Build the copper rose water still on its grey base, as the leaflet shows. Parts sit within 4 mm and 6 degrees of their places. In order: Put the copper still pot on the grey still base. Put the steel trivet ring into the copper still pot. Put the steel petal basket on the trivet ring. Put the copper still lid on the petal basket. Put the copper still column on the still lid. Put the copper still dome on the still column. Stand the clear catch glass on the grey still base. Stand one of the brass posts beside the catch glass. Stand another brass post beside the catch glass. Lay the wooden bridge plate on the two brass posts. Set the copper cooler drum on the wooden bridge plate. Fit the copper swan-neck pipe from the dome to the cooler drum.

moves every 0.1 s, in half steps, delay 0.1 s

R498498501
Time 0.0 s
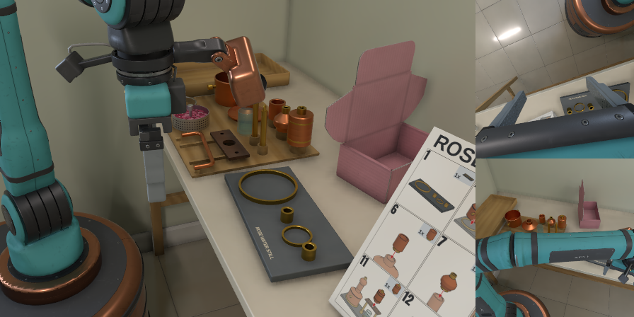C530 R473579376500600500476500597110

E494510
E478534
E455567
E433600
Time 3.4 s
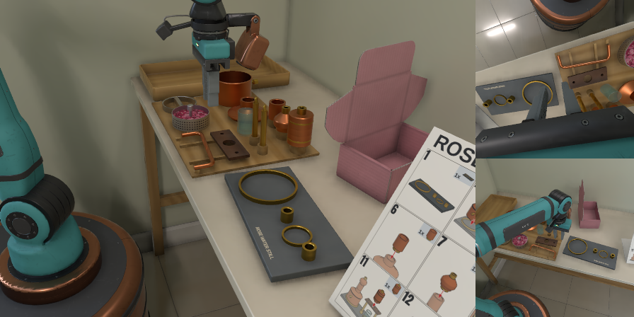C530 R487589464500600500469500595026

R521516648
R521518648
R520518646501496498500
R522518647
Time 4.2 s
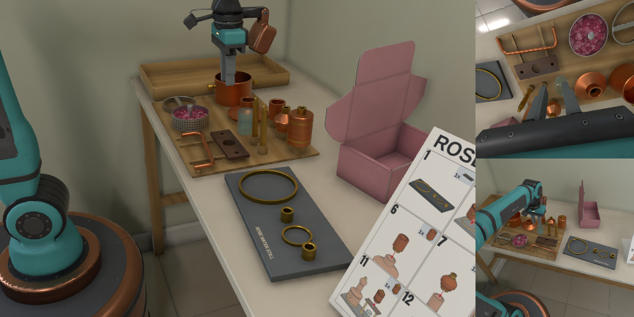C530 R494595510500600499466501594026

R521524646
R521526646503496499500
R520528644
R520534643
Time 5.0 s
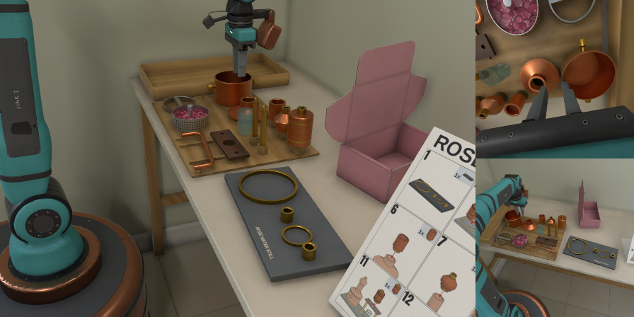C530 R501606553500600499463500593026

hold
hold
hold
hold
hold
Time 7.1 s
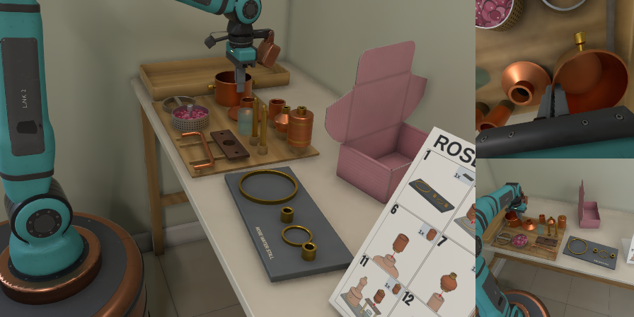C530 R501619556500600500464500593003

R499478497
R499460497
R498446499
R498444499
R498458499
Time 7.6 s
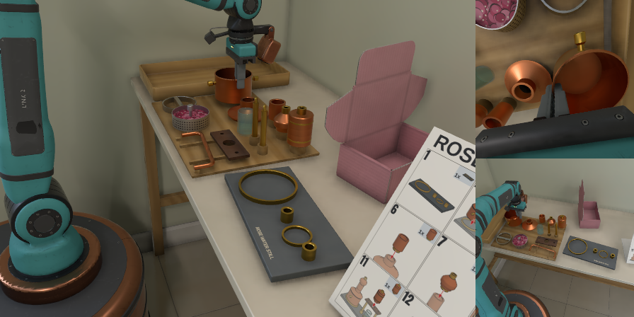C530 R501615556500600500464500593004

hold
hold
hold
hold
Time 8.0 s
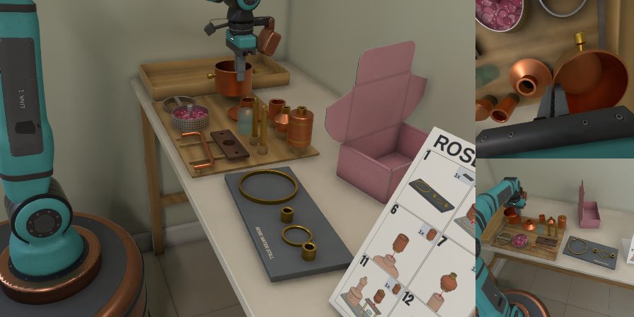C530 R501611556500600500464500593004

R502468484
R506442464
R510418431502502501500
R512410404
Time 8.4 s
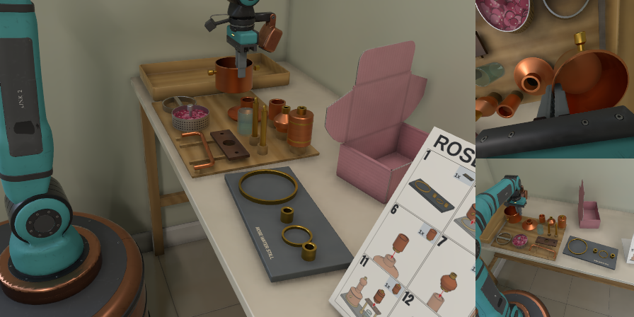C530 R502608554500600500464500593004

R516412382500504500500
R517418372
R519426364500504500500
R520432360500504500500
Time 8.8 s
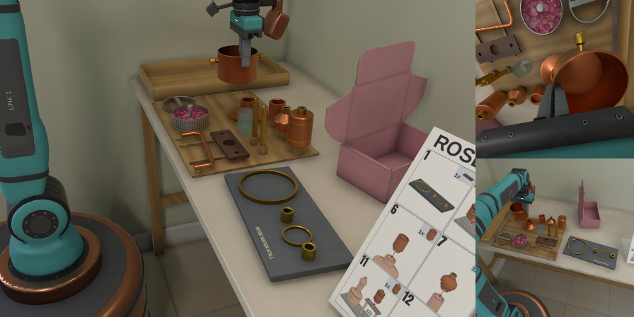C530 R504593536500600500465500594004

R521438356
R519446354500504500500
R521454352500504500500
R521460350500504500500
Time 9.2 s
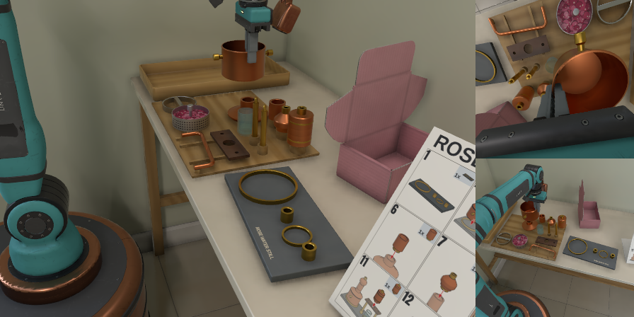C530 R507585516500600500467500594004

R523466349501504498500
R522474347
R522482345500504500500
R522490345500504500500
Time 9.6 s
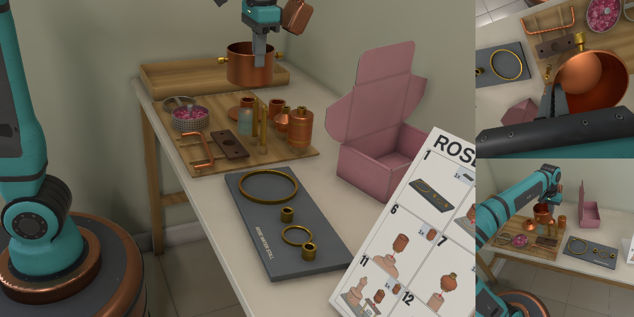C530 R511580493500600501469500595004

R523500346500504500500
R521510347500504500500
R522526350500504500500
R520540351500504500500
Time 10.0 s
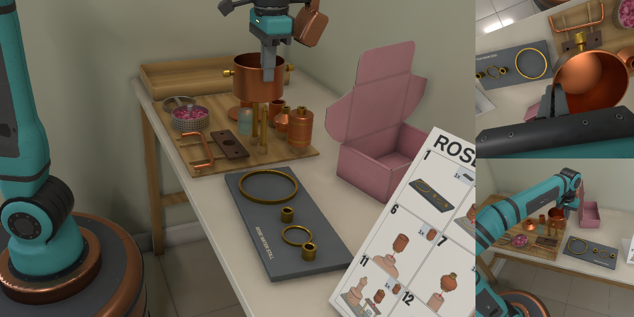C530 R515580466500600501471499596004

R519558360
R518574370500504500500
R516596388
R514610408
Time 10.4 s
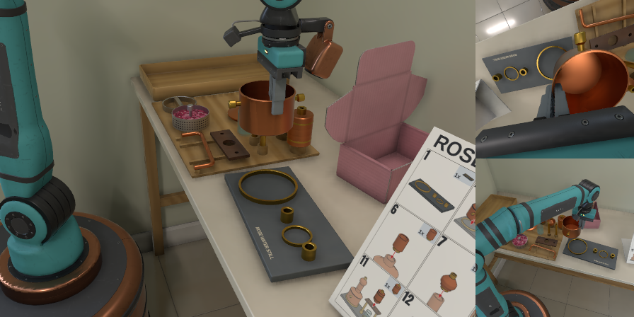C530 R518587446500600501473499596004

R509608438
R504594464
R500562484
hold
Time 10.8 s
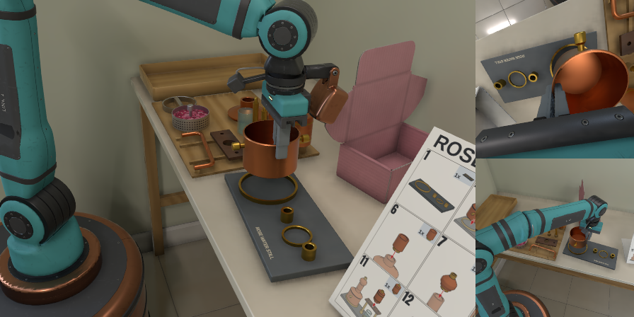C530 R520606434500600500474500596004

hold
R498500501
hold
hold
hold
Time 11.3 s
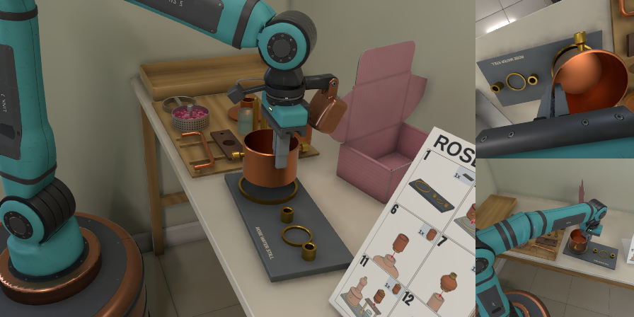C530 R520609433500600500473500596004

hold
R497494503
R496494505
hold
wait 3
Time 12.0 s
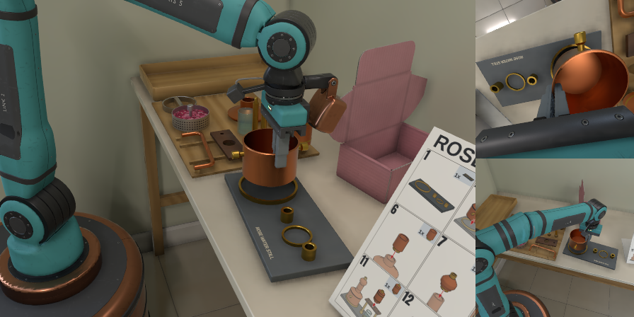C530 R520608434500600500474500596004

R498510501
R496524499
R496534499500498500500
R498536499
R498532501
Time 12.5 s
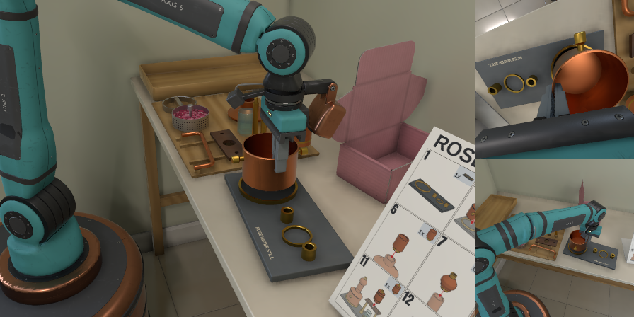C530 R520612434500600500473500596004

R498526501
R498516501
R498508501502500501500
R498500501
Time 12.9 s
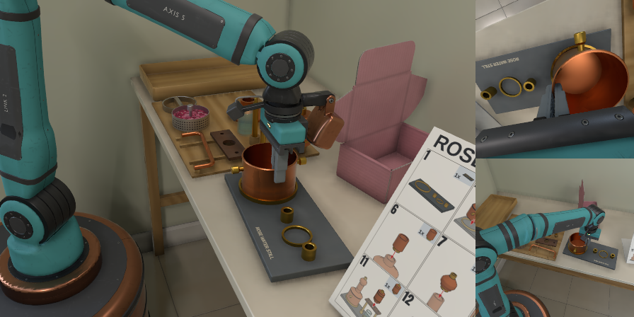C530 R520617434500600500473500596004

hold
hold
R498500501500500500513
hold
hold
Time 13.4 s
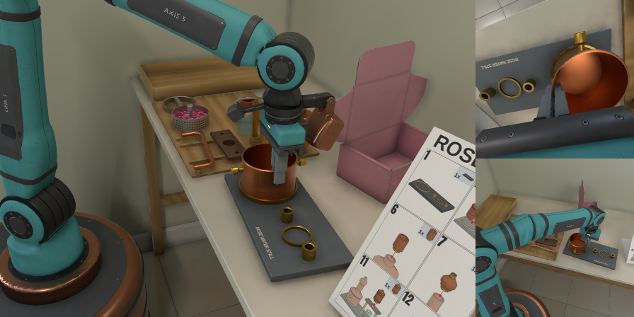C530 R520617434500600500473500596004

hold
R498484501
R498458501
R492432514500504500500
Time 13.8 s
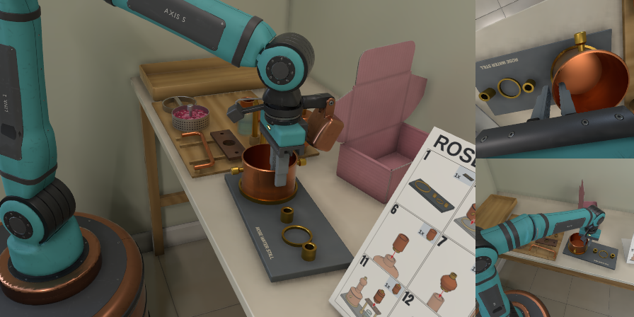C530 R520617434500600500473499596017

R479416536500512500500
R465422567500524500500
R448442596500534500500
R437464615500540500500
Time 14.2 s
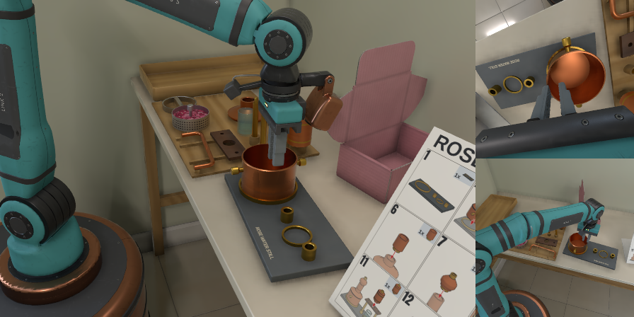C530 R519608436500600501476499597017

R433480626500544500500
R430490631500546500513
R430498632500546500500
R429502634500546500500
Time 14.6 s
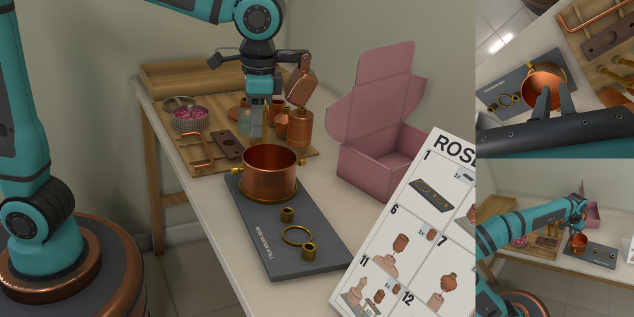C530 R508602456500600500500500600022

R429504633502546500500
R429506632502546500500
R430506632502546500500
R429508632502546499500
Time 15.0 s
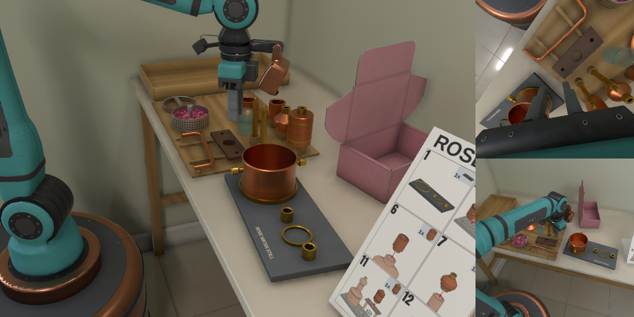C530 R499603475500600500522500597030

R429510631502546499500
R430512632502546499500
R430514631503546501500
R432516632503546501500
